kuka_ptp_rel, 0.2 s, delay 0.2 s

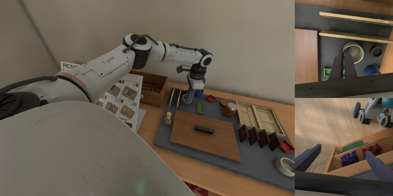R joints 13 99 25 131 -57 111 -131, 250 -350 302, 0 0 -100, 0 100 0, 128. L joints 91 26 -110 51 103 -75 -23, 613 269 50, 0 0 -100, 71 71 0, 5. Torso joints 360. Base. Head 49 44. Camera 124 62 533, 47 54 -69, 75 -66 0

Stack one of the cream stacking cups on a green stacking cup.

R: PTP_REL {A1 -0.09, A2 0.14, A3 0.01, A4 -0.03, A5 0.03, A6 -0.12, A7 -0.05}
L: PTP_REL {A1 3.29, A2 1.05, A3 1.49, A4 1.28, A5 0.07, A6 -3.93, A7 0.26}
L: GRIP(0.1)
